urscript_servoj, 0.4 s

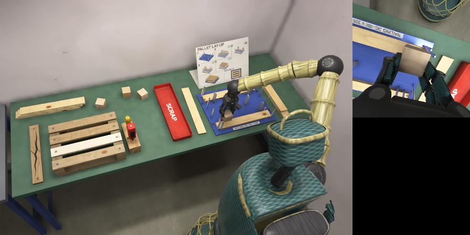R joints 126 33 37 114 -71 -53 60, 669 -169 145, 0 -1 -100, 0 100 -1, 54. Torso joints 724. Base. Camera -227 582 1568, 53 -24 -81, -32 -94 7
servoj([2.1992, 0.5736, 0.6492, 1.9957, -1.2311, -0.9183, 1.0533])
rq_move(132)
set_torso([0.724])
set_base([0.000, 0.000, 0.0000])

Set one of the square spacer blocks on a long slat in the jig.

servoj([2.1325, 0.5467, 0.6164, 1.9845, -1.2949, -0.8463, 1.0932])
rq_move(160)
set_base([0.000, 0.000, -0.0001])
